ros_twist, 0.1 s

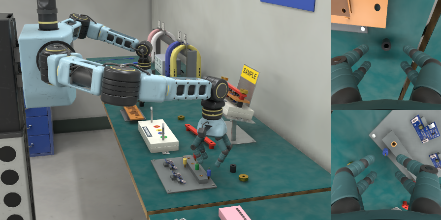R 502 -357 866, 1 0 -100, -78 63 0, 37, tips 19 -26 131, 19 26 131, -19 26 131, -19 -26 131. L 445 409 844, 0 0 -100, -10 100 0, 60, tips 19 38 131, 19 -38 131, -19 -38 131, -19 38 131. Base. Camera 81 -1548 1436, 22 92 -31, 97 -23 0

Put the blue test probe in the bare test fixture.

right_twist: {linear: {x: 0.000, y: 0.000, z: -0.080}, angular: {x: 0.00, y: 0.00, z: 0.00}}
right_gripper: {position: 0.027}
right_thumb: {thumb_x: 0.000, thumb_y: 0.000, thumb_z: 0.000}
right_index: {index_x: 0.000, index_y: 0.000, index_z: 0.000}
right_middle: {middle_x: 0.000, middle_y: 0.000, middle_z: 0.000}
right_ring: {ring_x: 0.000, ring_y: 0.000, ring_z: 0.000}
left_twist: {linear: {x: 0.000, y: 0.000, z: 0.000}, angular: {x: 0.00, y: 0.00, z: 0.00}}
left_gripper: {position: 0.060}
left_thumb: {thumb_x: 0.000, thumb_y: 0.000, thumb_z: 0.000}
left_index: {index_x: 0.000, index_y: 0.000, index_z: 0.000}
left_middle: {middle_x: 0.000, middle_y: 0.000, middle_z: 0.000}
left_ring: {ring_x: 0.000, ring_y: 0.000, ring_z: 0.000}
cmd_vel: {linear: {x: 0.000, y: 0.000}, angular: {z: 0.00}}
